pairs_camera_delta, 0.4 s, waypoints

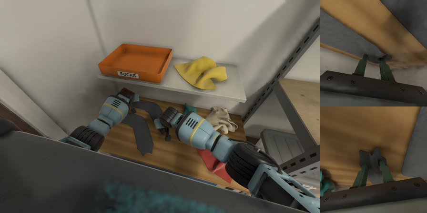R 15 111 752, -13 31 94, -95 23 -21, 33. L -199 -40 891, -10 9 99, -99 12 -11, 32. Base. Head 15 47. Camera 1443, 0 -68 -73

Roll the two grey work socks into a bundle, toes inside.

R: position x=+1 y=+2 z=+2 rotation rx=-0.2 ry=+0.8 rz=-0.2 grip=-6 | L: position x=-1 y=+0 z=+1 grip=-6 | base forward=+0 left=+0 turn_left=+0.0
